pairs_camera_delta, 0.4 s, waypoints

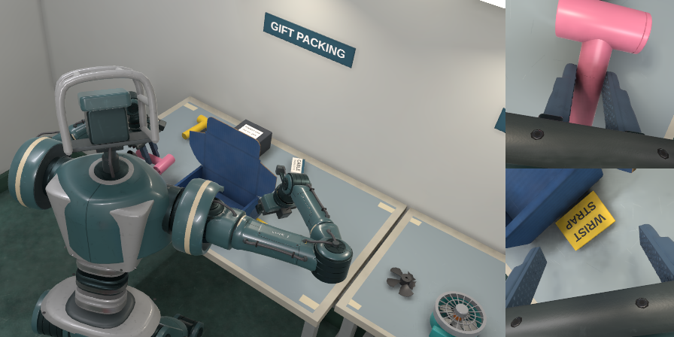R 44 139 1730, -35 45 82, 87 -15 46, 94. L -331 -37 1905, 20 79 58, -57 58 -58, 27. Base. Camera 1312, 9 -76 -65

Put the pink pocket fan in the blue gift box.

R: position x=+4 y=+15 z=+6 rotation rx=+8.0 ry=-10.6 rz=-7.4 | L: position x=+83 y=+54 z=-125 rotation rx=-1.0 ry=-8.3 rz=-4.7 grip=-7 | base forward=+0 left=+0 turn_left=+0.0
